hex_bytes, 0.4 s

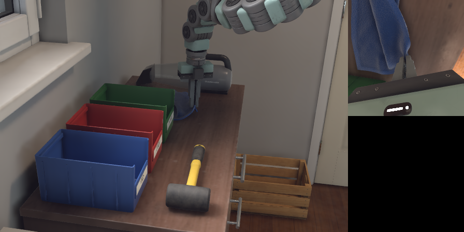R 84 597 1479, 0 100 0, 97 0 24, 5. Camera 1479, 1 40 92, 100 -3 0

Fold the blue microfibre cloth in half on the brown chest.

8005B360D7F4804903FFF
